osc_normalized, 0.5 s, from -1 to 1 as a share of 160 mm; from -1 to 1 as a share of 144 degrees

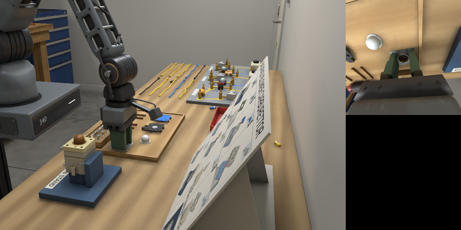R 429 -94 846, 0 0 -100, -5 -100 0, 27. Base. Camera 707 -832 1221, -18 92 -36, 98 20 1

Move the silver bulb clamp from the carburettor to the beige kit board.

[0.000, 0.000, -0.005, 0.000, 0.000, 0.000, 0.10, 0.000, 0.000, 0.000]
